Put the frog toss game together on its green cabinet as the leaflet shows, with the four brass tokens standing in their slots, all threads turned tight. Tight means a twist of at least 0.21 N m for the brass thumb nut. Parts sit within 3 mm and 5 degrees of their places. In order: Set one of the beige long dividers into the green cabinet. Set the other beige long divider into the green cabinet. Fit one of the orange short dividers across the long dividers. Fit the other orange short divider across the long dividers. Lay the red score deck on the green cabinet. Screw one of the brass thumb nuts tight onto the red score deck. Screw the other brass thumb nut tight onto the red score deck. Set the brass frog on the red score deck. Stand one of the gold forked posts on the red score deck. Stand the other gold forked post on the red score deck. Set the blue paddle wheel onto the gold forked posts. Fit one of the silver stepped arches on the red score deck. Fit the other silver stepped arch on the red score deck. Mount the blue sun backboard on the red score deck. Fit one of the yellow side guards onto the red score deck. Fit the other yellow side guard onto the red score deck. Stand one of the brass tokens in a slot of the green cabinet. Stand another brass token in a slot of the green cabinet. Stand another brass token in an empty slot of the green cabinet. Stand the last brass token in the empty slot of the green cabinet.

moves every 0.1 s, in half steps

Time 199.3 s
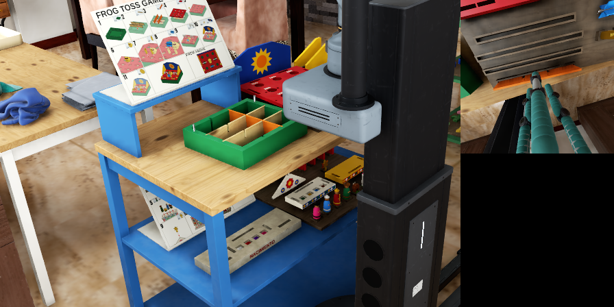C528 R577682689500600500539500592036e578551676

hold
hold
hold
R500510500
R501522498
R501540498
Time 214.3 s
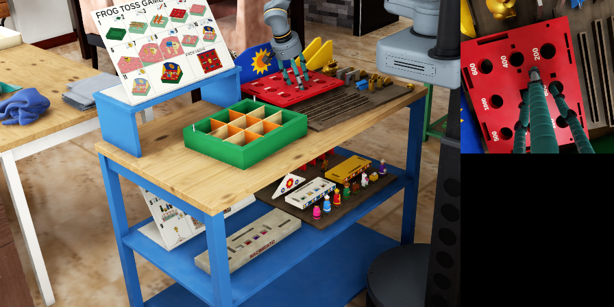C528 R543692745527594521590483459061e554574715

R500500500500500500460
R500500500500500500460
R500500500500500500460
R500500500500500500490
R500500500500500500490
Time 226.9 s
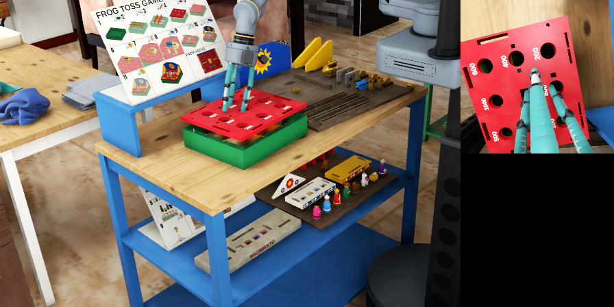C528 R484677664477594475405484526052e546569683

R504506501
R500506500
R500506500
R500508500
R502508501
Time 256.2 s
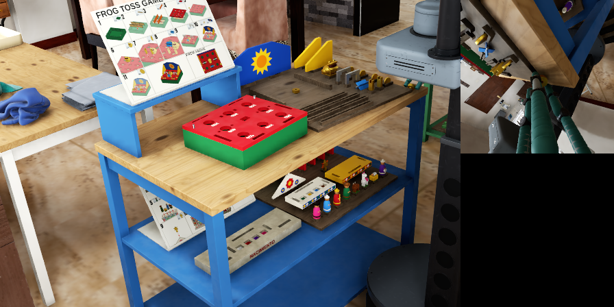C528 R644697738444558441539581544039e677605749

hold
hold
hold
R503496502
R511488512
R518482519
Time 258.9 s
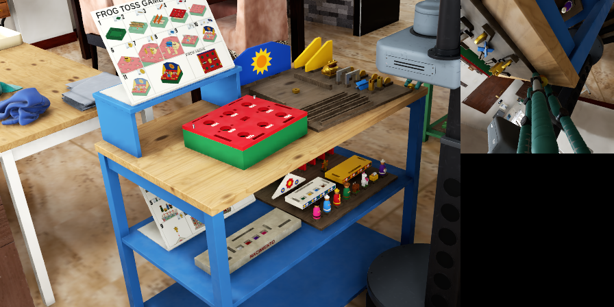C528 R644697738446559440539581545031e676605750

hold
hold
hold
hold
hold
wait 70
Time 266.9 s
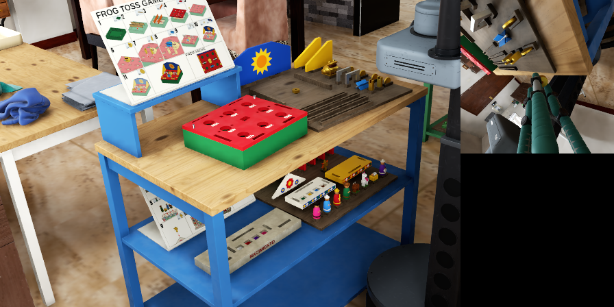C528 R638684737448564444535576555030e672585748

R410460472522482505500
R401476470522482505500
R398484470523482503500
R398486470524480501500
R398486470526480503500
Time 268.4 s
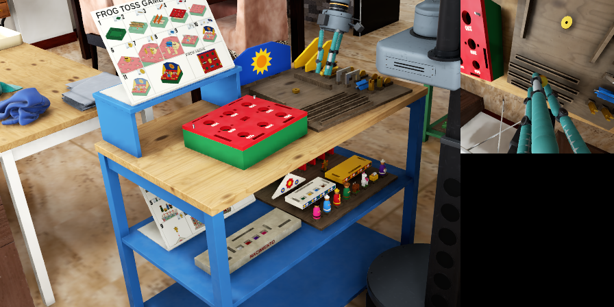C528 R560671714476593473483524596030e603551717

R400486472521474496500
R401486470521474493500
R400488472519474492500
R400488472519474492500
R403488471518474494500
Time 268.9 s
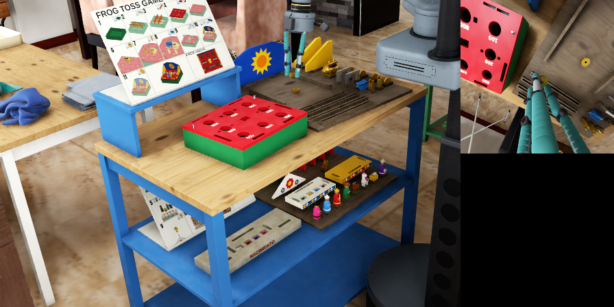C528 R533667706488598485460509591030e579549706

R403488471516474492500
R403492471515474491500
R403502471515476491500
R416522474513478493500
R437540480512482494500
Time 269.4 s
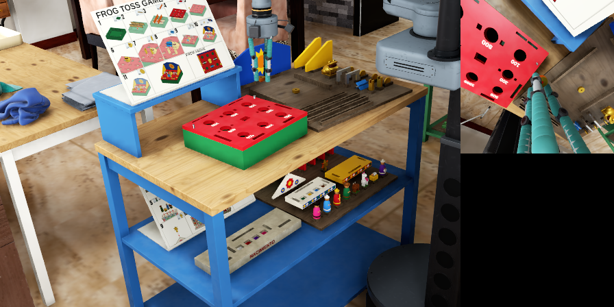C528 R508667699499600496440502580030e556557694

R465548490507488498500
R488544498503492500500
R500526503502496501500
hold
hold
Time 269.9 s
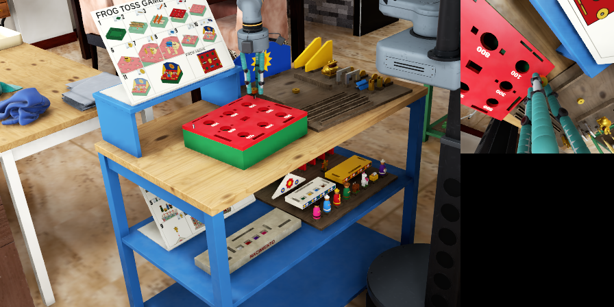C528 R503676698500600500435500576030e549565692

hold
R500502500
hold
R500500500
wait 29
R500502503498500499500
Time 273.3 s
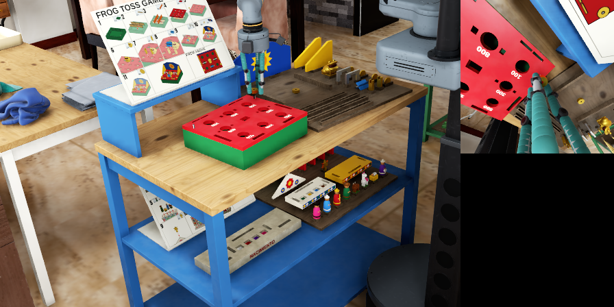C528 R503676698500600500435500576030e549565692

R500504503497500498500
R500506503
R500506503
R500508500
R500512500
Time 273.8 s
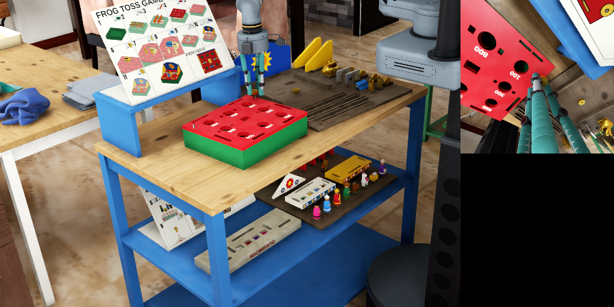C528 R503678698501600498435502576030e548566693

R500514500
R500514500
R500508500
hold
hold
hold
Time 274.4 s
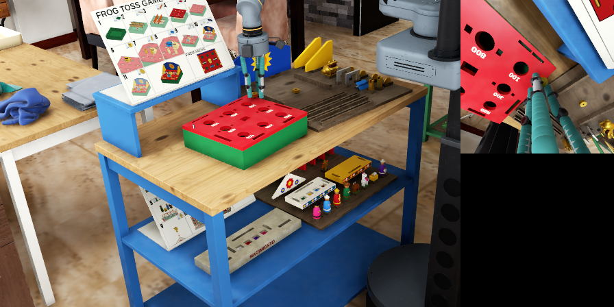C528 R503680698501600498435502576030e547568693

hold
R500504500500500500515
hold
hold
hold
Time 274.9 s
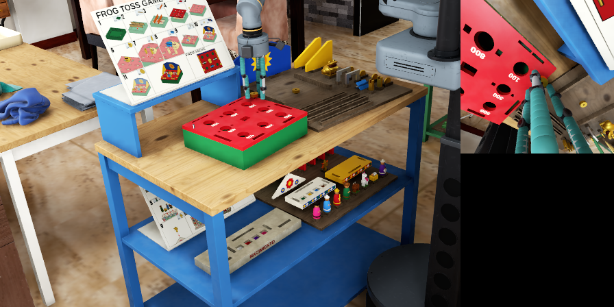C528 R503680698501600498435502576045e547568693

hold
hold
R499500502
R495500506
R493500509503500500500
R491500511
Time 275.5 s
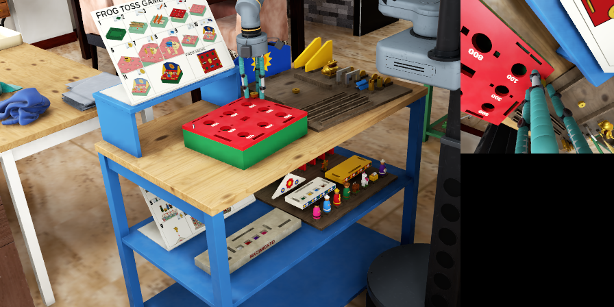C528 R502680699501600499435501576045e546568693

R491498508
R495498506502500501500
R499500502
hold
hold
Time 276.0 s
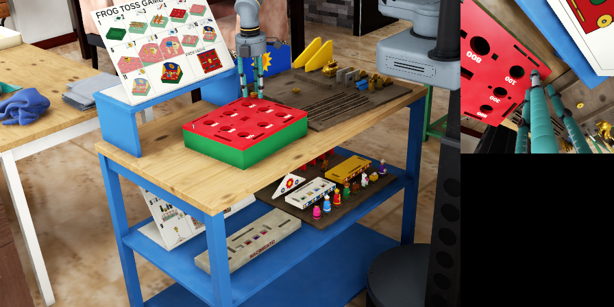C528 R501680700501600500435500576045e546569693

R500500500500460500500
R500500500500418500500
R500500500500402500500
R500500500500402500500
R500500500500402500500
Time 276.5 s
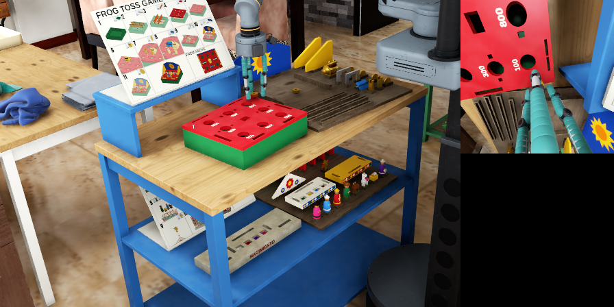C528 R501680700501600500401501511045e546569693

R500500500500408500500
R500500500500442500500
hold
R500500500500498500500
R500500500500500500460
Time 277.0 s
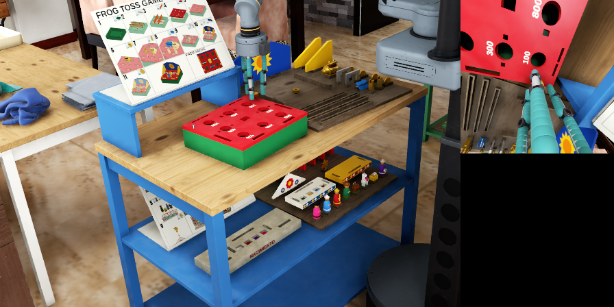C528 R501680700501600500403501476045e546569693

R500500500500500500460
R500500500500500500460
R500500500500500500462
hold
hold
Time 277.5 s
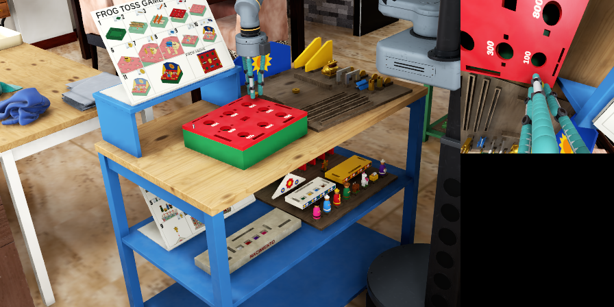C528 R501680700501600500403501476026e546569693

hold
hold
hold
hold
R499504502
R499506502500508500500
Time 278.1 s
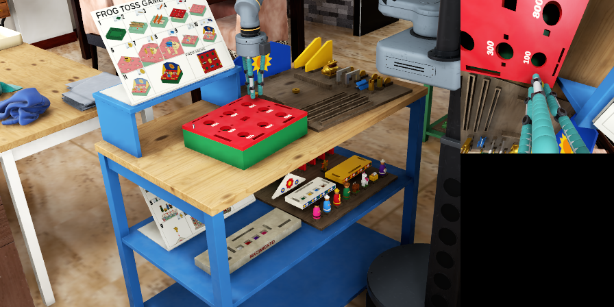C528 R501680700501600500403501476025e546569693

R499506502500546500500
R499506502500586500500
R499506502500606500500e500508503
R499506502500612500500
R499506502500612500500
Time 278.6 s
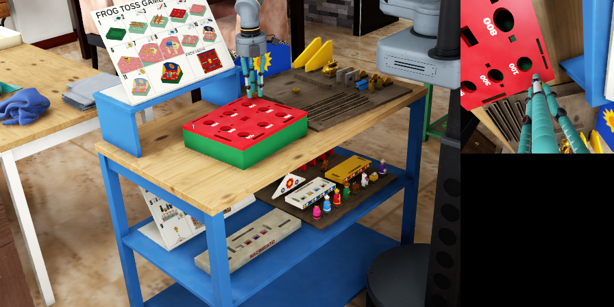C528 R501680700501600500412500547025e546569693

R499506502500612500500
R499506502500612500500
R499506502500610500500
R500506503500610500500
R500506503500612500500
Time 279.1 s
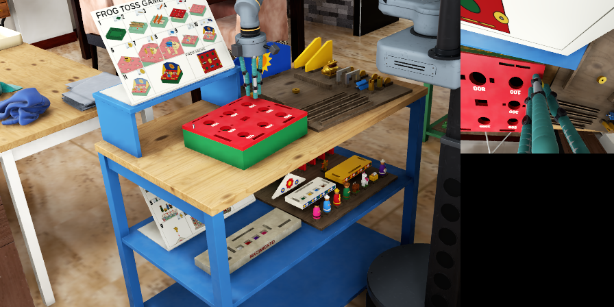C528 R501680700501600500494500600025e546569693

R500506503500612500500
R502506501500612500500e503510502
R502506501500612500500
R502506501500612500500
R502506501500612500500
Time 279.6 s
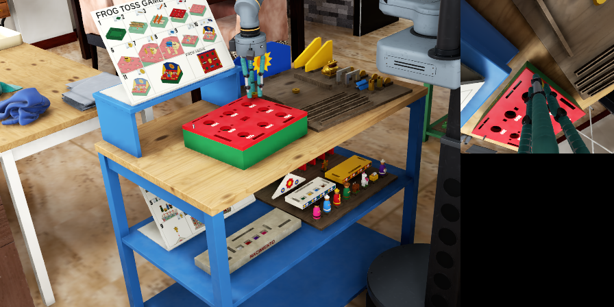C528 R501680700501600500583499556025e546569693

R502506501500612500500
R502506501500610500500
R502506501500610500500
R502506501500612500500
R502506501500612500500
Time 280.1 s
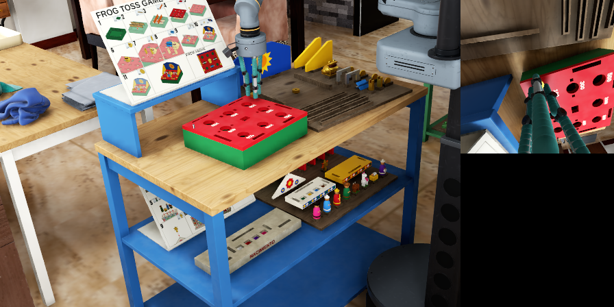C528 R501680700501600500591500458025e545568693

R500506500500612500500
R500506500500612500500
R500506500500612500500
R500506500500604500500
R500506500500566500500
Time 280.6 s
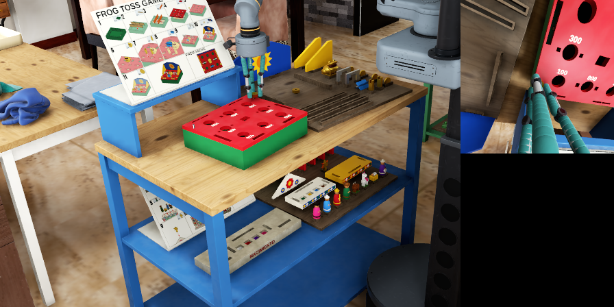C528 R501680700501600500513500401025e545568693

hold
hold
hold
R500506500500458500519
R500506500500414500500
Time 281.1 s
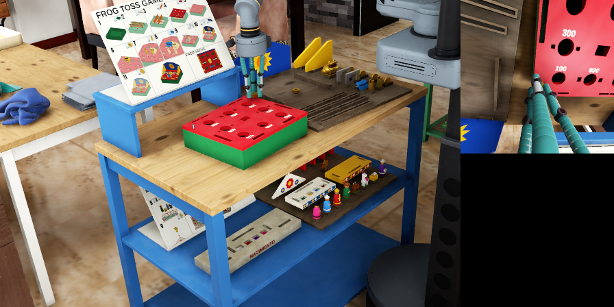C528 R501680700501600500514500401027e545568693

R500504500500396500500
R500500500500396500500e506506502
R501498498500396500500
R501500498500396500500
R500502500500396500500
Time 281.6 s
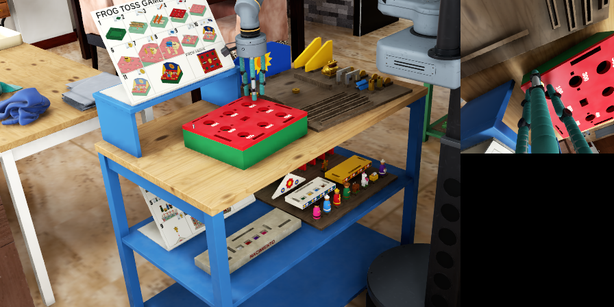C528 R501681700501600500590500456044e545569693

R500502500500396500500
R500500500498396499500
R500500500498396499500
R500500500500396500500
R500500500500396500500
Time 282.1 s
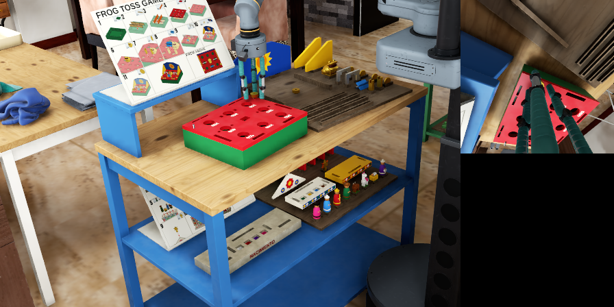C528 R501681700501600500587499550044e545569693

R500500500500396500500
R500500500500396500500
R500500500500396500500
R500500500498396499500
R500500500498396499500
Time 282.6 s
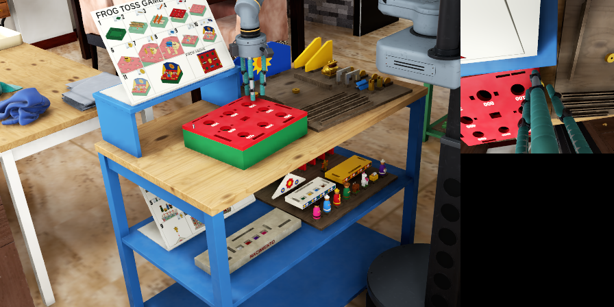C528 R501681700501600500508500600044e546569693

R500500500500398500500
R500500500500398500500
R500500500500396500500
R500500500500396500500
R500500500500396500500
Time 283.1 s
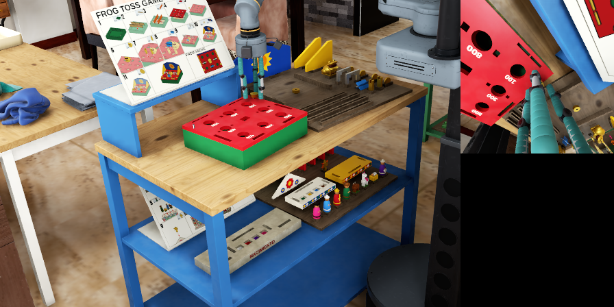C528 R501681700501600500422501563044e546569693

R500500500500396500500e506508502
R500500500500396500500
R502500501500396500500
R500500500500396500500
R500500500500396500500
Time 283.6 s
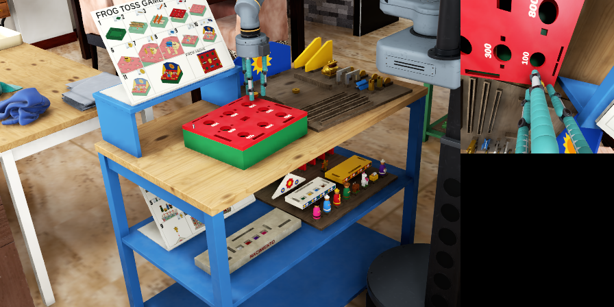C528 R501681700501600500404501471044e547570694

R500500500500402500500
R500500500500440500500
R500500500500478500500
hold
R500500500500500500460
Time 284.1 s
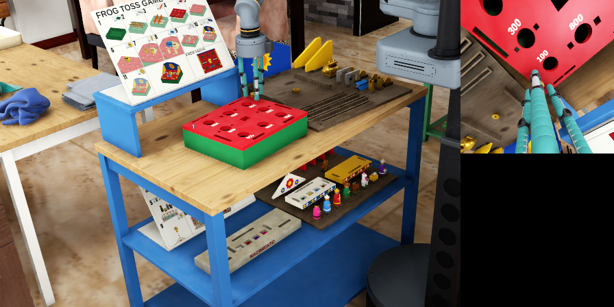C528 R501681700501600500428501431044e546570694

R500500500500502500460
R500500500500502500460
R500500500500500500460
hold
hold
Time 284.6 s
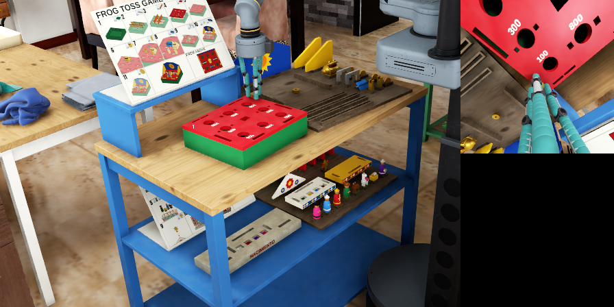C528 R501681700501600500428501431026e546570694

hold
hold
hold
hold
R499500502500544500500
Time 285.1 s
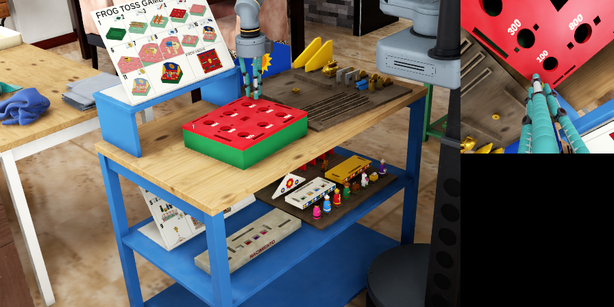C528 R501681700501600500427501431025e546570694

R499500502500586500500
R499500502500602500500
R499500502500604500500
R499500502501604498500
R499500502501604498500
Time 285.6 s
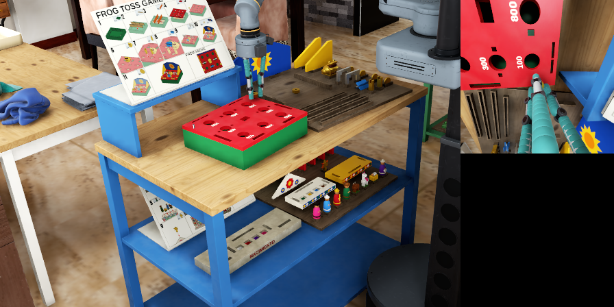C528 R501681700501600500401501513025e546569693

R500500503500604500500
R502500501500604500500e503504502
R502500501501604498500
R502500501500606500500
R502500501500606500500
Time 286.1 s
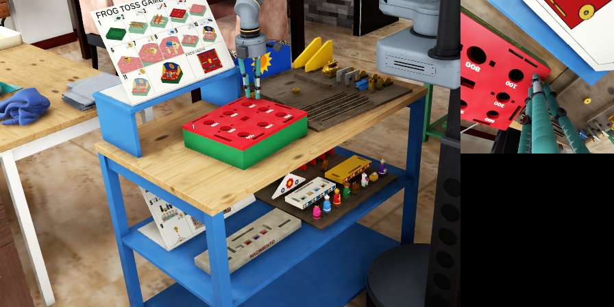C528 R501681700501600500455500589025e546569694

R502500501501604498500
R502500501501604498500
R502500501500604500500
R502500501500604500500
R502500501501604498500
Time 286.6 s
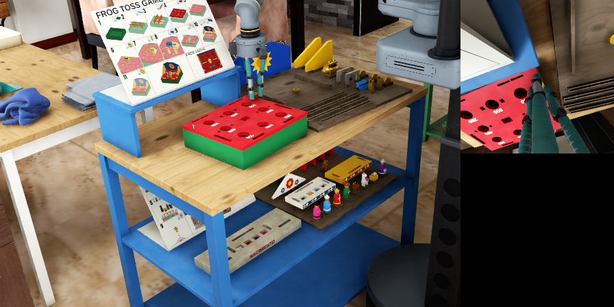C528 R501681700501600500549500587025e545569693

R500500500501604498500e501504498
R500500500500604500500
R500500500500604500500
R500500500500604500500
R500500500500604500500
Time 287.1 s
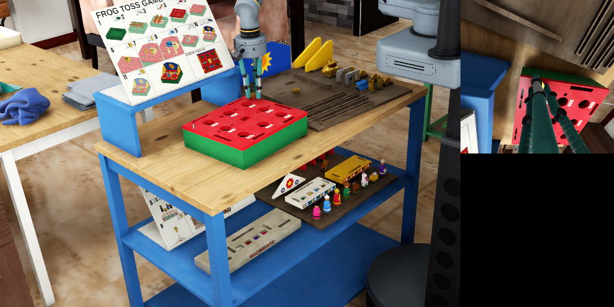C528 R501681700501600500600499509025e546569693

R500500500500604500500
R500500500500604500500
R500500500500604500500
R500500500500604500500
R500498500500604500500
